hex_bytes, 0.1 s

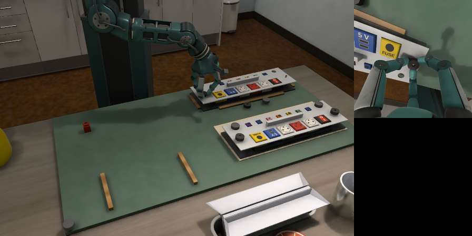R 95 642 998, 0 100 0, -98 0 -21, 24, tips 0 -20 152, 18 11 152, -18 10 152. Base. Camera 1457, 0 61 79, 100 1 0

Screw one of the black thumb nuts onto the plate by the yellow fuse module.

805804802800800800D268007E78048118178067EF817807800800800
